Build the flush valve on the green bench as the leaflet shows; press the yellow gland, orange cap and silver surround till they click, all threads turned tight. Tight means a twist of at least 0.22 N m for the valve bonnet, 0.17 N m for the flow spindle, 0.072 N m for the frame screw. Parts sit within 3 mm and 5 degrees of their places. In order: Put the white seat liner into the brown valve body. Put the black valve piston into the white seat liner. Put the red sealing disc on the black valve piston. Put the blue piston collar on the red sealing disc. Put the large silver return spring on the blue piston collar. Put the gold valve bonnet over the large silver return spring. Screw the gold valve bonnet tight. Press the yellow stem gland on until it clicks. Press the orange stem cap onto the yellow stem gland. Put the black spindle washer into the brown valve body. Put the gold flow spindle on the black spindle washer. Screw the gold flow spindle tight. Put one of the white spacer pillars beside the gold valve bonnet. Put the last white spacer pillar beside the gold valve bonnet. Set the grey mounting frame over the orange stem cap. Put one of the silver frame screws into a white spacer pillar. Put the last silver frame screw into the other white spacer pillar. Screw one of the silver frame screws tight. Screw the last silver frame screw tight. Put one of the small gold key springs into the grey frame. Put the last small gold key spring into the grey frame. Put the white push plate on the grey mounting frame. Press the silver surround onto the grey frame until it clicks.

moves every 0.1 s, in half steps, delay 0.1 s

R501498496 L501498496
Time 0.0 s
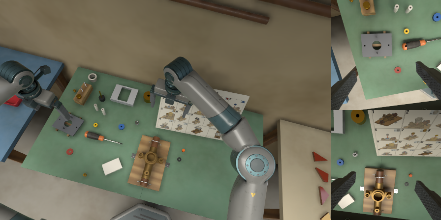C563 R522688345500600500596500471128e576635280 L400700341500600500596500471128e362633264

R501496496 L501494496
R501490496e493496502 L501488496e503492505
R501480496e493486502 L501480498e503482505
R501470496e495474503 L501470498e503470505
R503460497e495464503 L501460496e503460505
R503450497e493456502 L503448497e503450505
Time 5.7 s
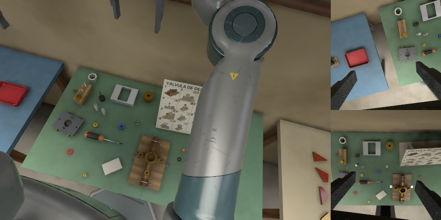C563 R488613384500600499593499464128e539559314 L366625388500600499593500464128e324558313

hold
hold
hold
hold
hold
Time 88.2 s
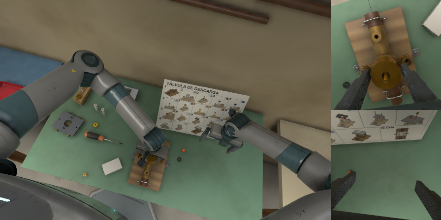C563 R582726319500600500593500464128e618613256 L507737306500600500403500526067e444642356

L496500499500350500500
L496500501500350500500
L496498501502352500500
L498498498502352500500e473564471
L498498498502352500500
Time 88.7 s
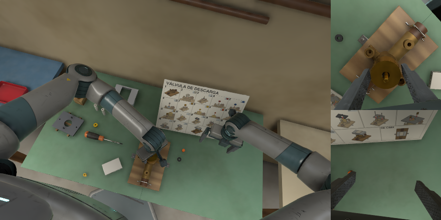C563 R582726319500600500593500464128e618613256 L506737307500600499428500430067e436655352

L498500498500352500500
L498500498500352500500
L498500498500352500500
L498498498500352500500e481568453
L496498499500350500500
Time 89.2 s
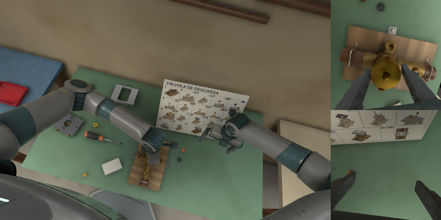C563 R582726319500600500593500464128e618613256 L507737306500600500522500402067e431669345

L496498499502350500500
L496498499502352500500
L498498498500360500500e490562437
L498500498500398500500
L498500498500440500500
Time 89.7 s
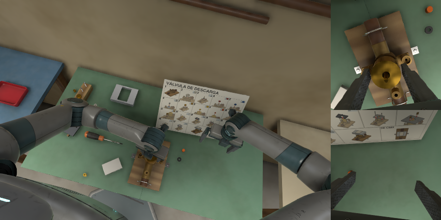C563 R582726319500600500593500464128e618614256 L506737306500600500595500468067e427683333

hold
hold
hold
hold
L498498498502546500460
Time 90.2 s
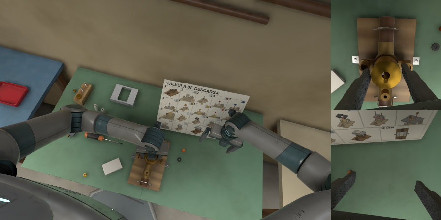C563 R582726319500600500593500464128e618614256 L506737306500600500600500493067e426686330

L498498498502592500460
L498498500500628500460
L498498500500642500490e518426568
L498498500500648500490
L498498500500648500490
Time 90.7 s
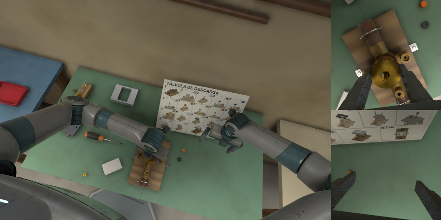C563 R582725319500600500593500464128e618614256 L506737306500600500580500440058e428679337

L498498500500648500500
L498498500500648500500
L498498500500650500500
L500498498500650500500e532424542
L500498498500650500500
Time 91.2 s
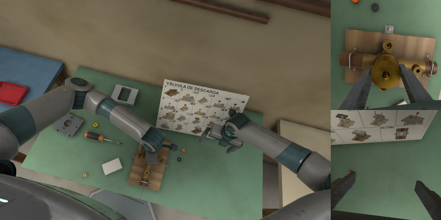C563 R582726319500600500593500464128e618614256 L506737307500600500491500400058e432665348

L500498498500648500500
L500498498500648500500
L498498498500648500500
L497498497500648500500
L497498497500648500500e539428518
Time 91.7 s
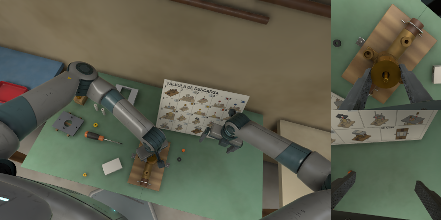C563 R582726319500600500593500464128e618614256 L506737307500600500410500456058e439651354

L497498497500650500500
L497498497500650500500
L497498497500650500500
L497498497500648500500
L495498497500648500500
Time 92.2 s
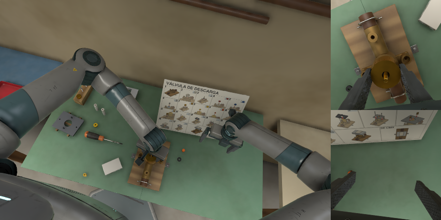C563 R582726319500600500593500464128e618614256 L507737307500600500416500554058e447637357

L495498497500648500500
L495498497500648500500
L496498499500634500510
L496498499500558500509
L496498499500470500500
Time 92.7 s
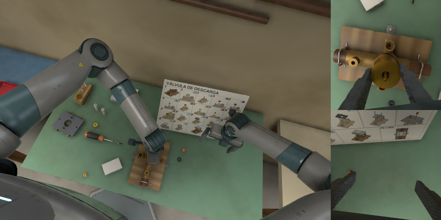C563 R582726319500600500593500464128e618614256 L507738306500600500501500600066e454626356

L496498499500400500500
L498498498500368500500
L498498500500356500500
L500498498500352500500
L498500500500352500500e463556498
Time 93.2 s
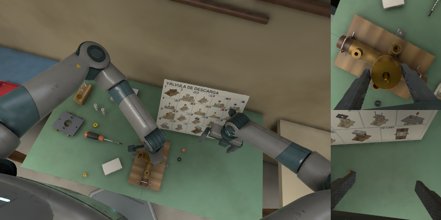C563 R582725319500600500593500464128e618614256 L506737306500600499453500588067e450632357

L498500498502352500500
L498500500502352500500
L498498498502350500500
L498498498502350500500
L496498499500350500500
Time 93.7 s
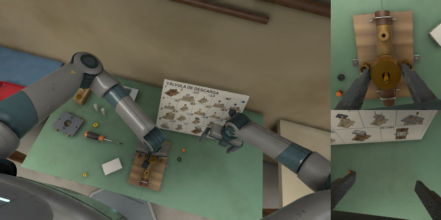C563 R582726319500600500593500464128e618614256 L507737306500600500400500505067e443644356

L498500498500352500500
L496500501500352500500
L498500500502352500500
L498498498502352500500
L498498498500352500500e475566465
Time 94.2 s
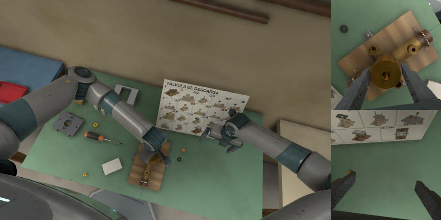C563 R582726319500600500593500464128e618614256 L507737307500600500444500417067e435658351

L496498499500352500500
L496500499500352500500
L498500498500350500500
L498500498502350500500
L498500498502358502500e486562446
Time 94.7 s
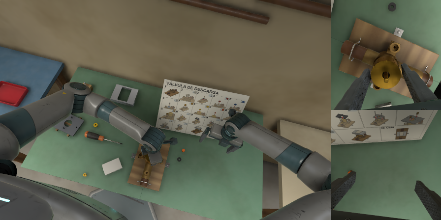C563 R582726319500600500593500464128e618614256 L507737306500600500541500409067e430672343

L496500499502398502500
L498498498500442500500
hold
hold
hold
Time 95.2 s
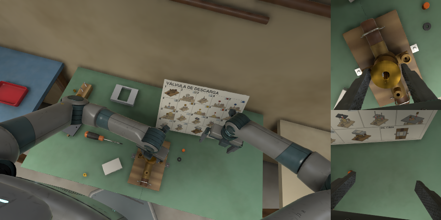C563 R582726319500600500593500464128e618614256 L506737306500600500588500453067e428680336

hold
L498498498502546500460
L498498498502590500460
L498498500500628500460
L498498500500642500490
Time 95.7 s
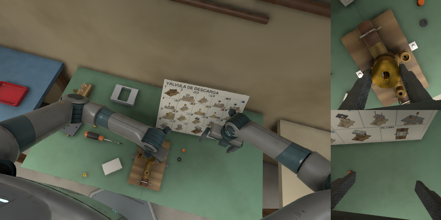C563 R582726319500600500593500464128e618614256 L506737306500600500579500438058e428678338

L498498500500648500490e525424556
L498498500500648500490
L498498498500648500500
L498498498500648500500
L498498498500650500500
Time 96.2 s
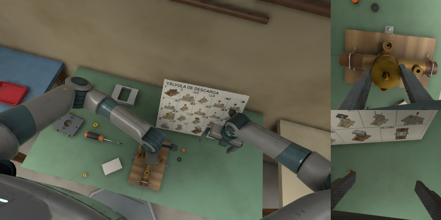C563 R582726319500600500593500464128e618614256 L506738307500600500491500400058e433664348

L498498498500650500500
L498498498500648500500e535426529
L498498498500648500500
L498498498500648500500
L497498497500648500500
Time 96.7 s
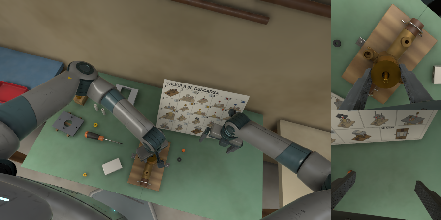C563 R582726319500600500593500464128e618614256 L506738307500600500410500456058e439650354

L497498497500648500500
L497498497500650500500
L497498497500650500500
L497498497500650500500
L495498497500648500500
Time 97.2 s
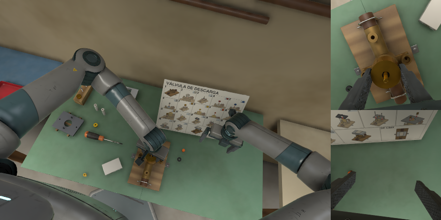C563 R582726319500600500593500464128e618614256 L507738307500600500416500554058e447637357

L495498497500648500500e544436496
L496498499500648500500
L496498499500634500510
L496498499500558500509
L496498499500470500500
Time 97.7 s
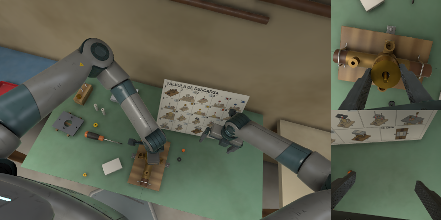C563 R582726319500600500593500464128e618613256 L507738306500600500501500600068e455625356

L498498498500400500500
L498498500500368500500
L498500500500356500500
L498500500502352500500
L498500498502350500500
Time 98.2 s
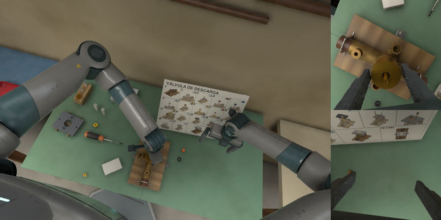C563 R582726319500600500593500464128e618613256 L506738306499600499453500588067e451631357

L498498498502350500500
L498498498502352500500
L496500499500352500500
L496500499500352500500e466560487
L496500501500352500500
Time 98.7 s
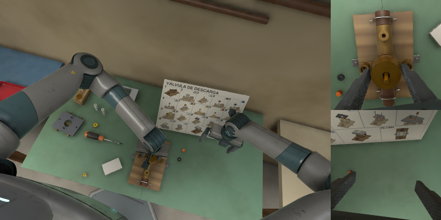C563 R582726319500600500593500464128e618613256 L507738306500600500400500505067e443644356

L498500500502352500500
L498500498502352500500
L498500498502350500500
L498498498500350500500
L498498498500350500500
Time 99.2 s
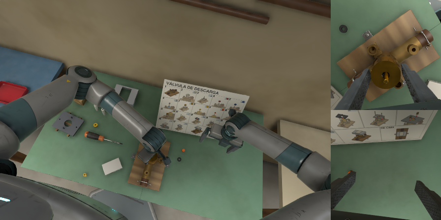C563 R582726319500600500593500464128e618614256 L507738306500600500444500417067e436657352

L498500500500352500500
L498500498500352500500e478566456
L496500499500352500500
L496500499502352500500
L496500499502360500500
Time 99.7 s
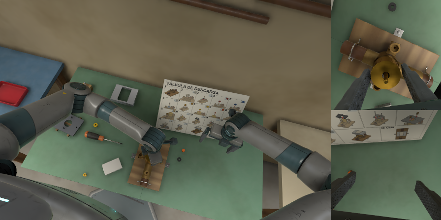C563 R582726319500600500593500464128e618613256 L507738306500600500542500409067e430671343

L498500498502396500500
hold
L498498498500476500500
L498498500
hold
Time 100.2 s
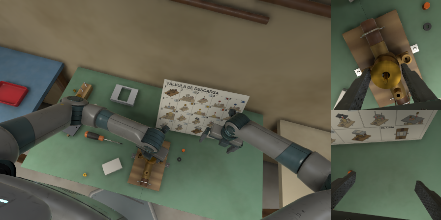C563 R582726319500600500593500464128e618613256 L506738306500600500588500453067e427681336

hold
hold
hold
L498498498500546500460e510472526
L498498498500592500460
L498498500500628500460
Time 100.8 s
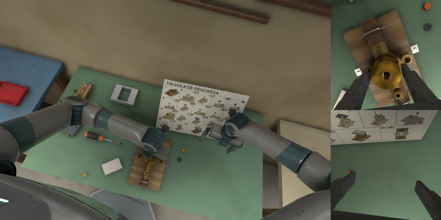C563 R582726319500600500593500464128e618614256 L506738306500600500586500450062e427680336

L498498500500642500490
L498498500500646500490
L498498500500648500490e528424549
L498498498500650500500
L498498498500650500500
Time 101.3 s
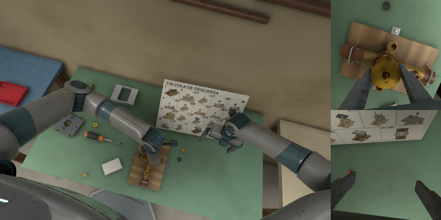C563 R582726319500600500593500464128e618614256 L506738306500600500512500401058e432667346

L498498498500650500500
L498498498500648500500
L498498498500648500500
L498498498500648500500e536428524
L498498498500648500500
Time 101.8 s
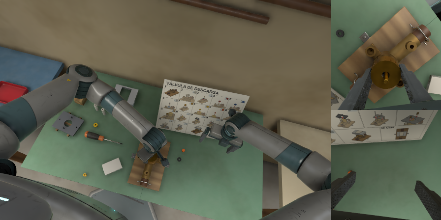C563 R582726319500600500593500464128e618614256 L506738307500600500421500439058e438653353

L497498497500648500500
L497498497500648500500
L497498497500650500500
L497498497500650500500
L497498497500650500500
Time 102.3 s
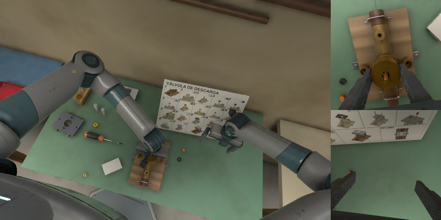C563 R582726319500600500593500464128e618614256 L507738307500600500407500536058e445640356

L495498497500648500500
L495498497500648500500e541434499
L495498497500648500500
L496498499500634500510
L496498499500560500509
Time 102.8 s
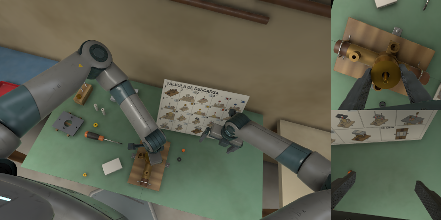C563 R582726319500600500593500464128e618613256 L507738307500600500482500598058e454627356

L498496500500476500500
L498498500500408500500
L498498500500376500500
L496500499500364500500
L498498498500362500500
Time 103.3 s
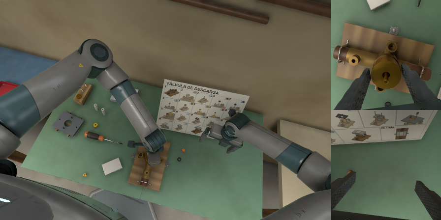C563 R582726319500600500593500464128e618614256 L507738306500600500474500597067e453628356

L498498498500360500500
L498498498502360500500
L498500498502360500500
L498500500502360500500
L498500500500360500500e467558489
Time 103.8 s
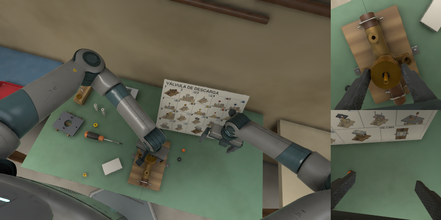C563 R582726319500600500593500464128e618613256 L506738306500600499406500534067e445640356

L496498501500360500500
L496498499502362500500
L498498498502362500500
L498500498502360500500
L498500498500360500500
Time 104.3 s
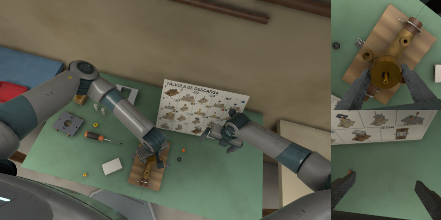C563 R582726319500600500593500464128e618614256 L507738306500600500418500443067e438652354

L498500498500360500500
L496500499500360500500e474560469
L496500501500360500500
L498498498500362500500
L498498498500362500500
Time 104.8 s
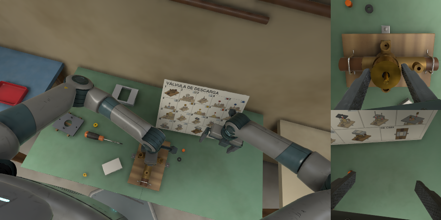C563 R582726319500600500593500464128e618614256 L506738306500600500501500400067e432665348

L498498498502368500500
L496500499502402502500
hold
hold
hold
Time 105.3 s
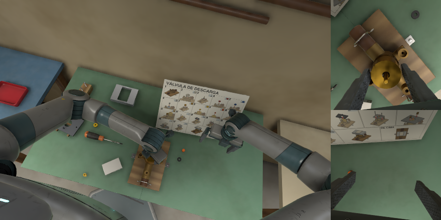C563 R582725319500600500593500464128e618614256 L506738306500600500571500429067e429676340

hold
L498498498500500498500
hold
hold
L498498498500546500460
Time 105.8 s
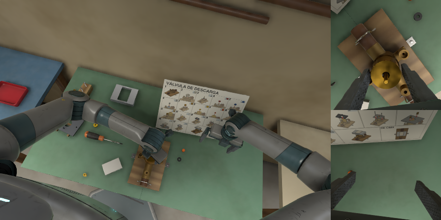C563 R582726319500600500593500464128e618614256 L506738306500600500573500432067e428677339

L498498500500592500460
L500498500500628500460e524432550
L498498500500642500490
L500498500500646500490
L500498500500648500490
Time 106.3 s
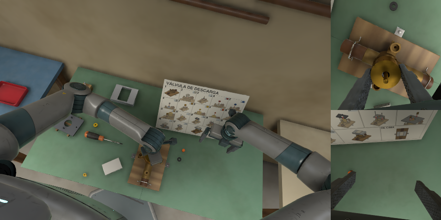C563 R582725319500600500593500464128e618614256 L506738306500600500524500403058e431669345

L500498498500648500500
L500498498500650500500
L500498498500650500500e536424531
L500498498500650500500
L499498496500650500500
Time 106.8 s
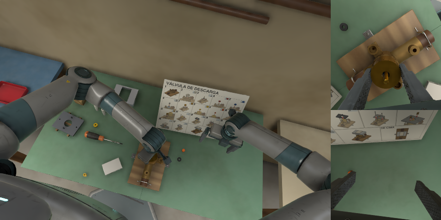C563 R582726319500600500593500464128e618614256 L506739307500600500430500429058e437655352

L497498497500644500500
L497498497500626500500
L497498497500602500500
L497498497500584500500
L497498497500576500500
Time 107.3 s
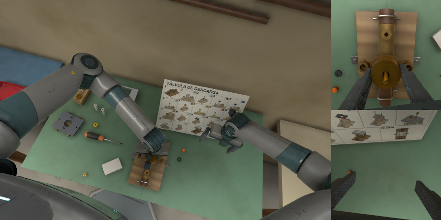C563 R582726319500600500593500464128e618614256 L507739307500600500401500513058e444642356

L497498497500574500500
L497498497500572500500
L495496497500572500500
L495496497500570500500
L495496497500572500500
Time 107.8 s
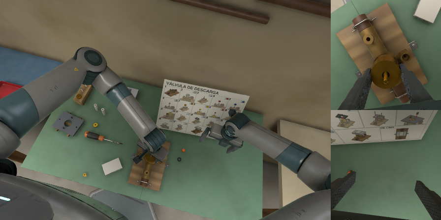C563 R582726319500600500593500464128e618613256 L507739307500600500420500560058e448636356

L495496497500570500500
L498498498500492500500
hold
hold
hold
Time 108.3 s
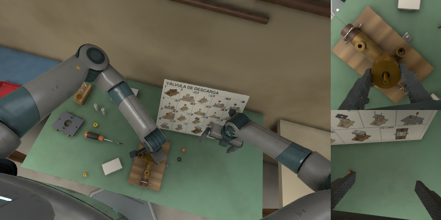C563 R582726319500600500593500464128e618613256 L507739307500600500436500577058e449634357

hold
L496498499500506500500
L496498499500518500500
L496498499500528500500
L496498499500532500500
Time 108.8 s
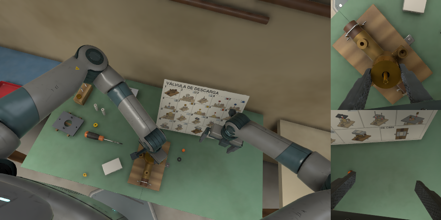C563 R582726319500600500593500464128e618613256 L507739307500600500433500574058e449634357

L496498499500526500500
hold
hold
hold
hold
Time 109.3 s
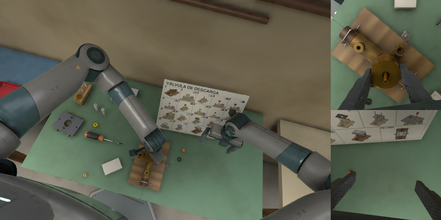C563 R582726319500600500593500464128e618613256 L507739307500600500444500583058e450633357

L496498499500502500510
L496498499500502500509
hold
hold
L500494500
L500474498
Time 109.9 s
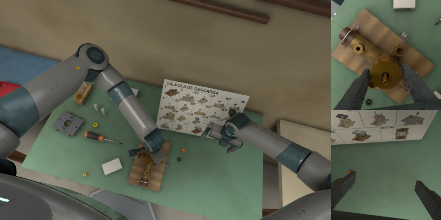C563 R582726319500600500593500464128e618613256 L506739307500600500445500584067e450633357

L498448498
L496420499
L490406502500498500475
L465418518500490500500
L432446536500480500500
